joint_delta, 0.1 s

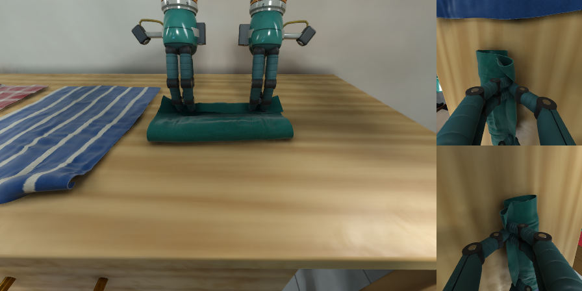R joints 97 36 -73 68 -82 93 55, 520 -80 823, -29 2 -96, -95 5 29, 0, tips 0 -8 146, 12 4 147, -12 5 147. L joints 98 35 -74 68 -82 94 51, 516 65 826, -29 0 -96, 96 -5 -29, 0, tips 0 8 146, 12 -4 147, -12 -4 147. Torso joints 427. Base. Head 0 38. Camera 188 0 973, 79 0 -61, 0 -100 0

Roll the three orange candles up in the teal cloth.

R499509500522492490512500t500506495i500497496m500498497 L500507500517494493510500t500495496i500501498m500503497 B500500500
